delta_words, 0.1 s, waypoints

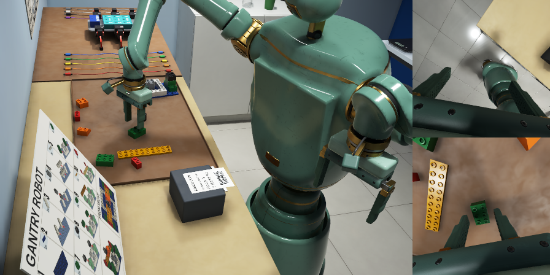R -161 687 1054, 0 100 -2, -75 1 66, 48. L 313 506 566, 0 100 0, -65 0 76, 110. Base. Camera 1563, 5 57 82, 100 -9 0

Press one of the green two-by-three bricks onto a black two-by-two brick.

R right 4 down 28 tipaway 0 L right 0 B500500500
